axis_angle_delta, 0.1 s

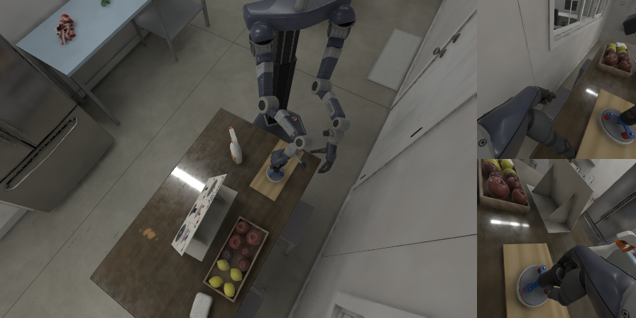R 638 -262 128, 0 0 -100, 0 -100 0, 23, tips 15 21 124, 15 73 125, 7 45 63, -10 42 56, -22 42 51. L 664 -53 133, -6 -61 -79, -99 -8 14, 96, tips 15 12 123, 21 -106 124, 4 -106 125, -13 -107 122, -28 -104 102. Base. Camera 1100 -509 1425, -40 4 -92, 22 97 -6

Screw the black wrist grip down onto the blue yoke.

right position: 0.0 0.1 0.3; rotation: 0.04 0.27 0.96 2.1; gripper: 3.4; thumb: 0.0 -0.9 0.0; index: 0.0 0.8 0.0; middle: 0.0 -0.1 0.6; ring: 0.0 -0.1 0.4; little: 0.1 -0.3 0.3
left position: 0.0 0.0 0.0; thumb: 0.0 0.0 0.0; index: 0.0 0.0 0.0; middle: 0.0 0.0 0.0; ring: 0.0 0.0 0.0
base: 0.0 0.0 0.0
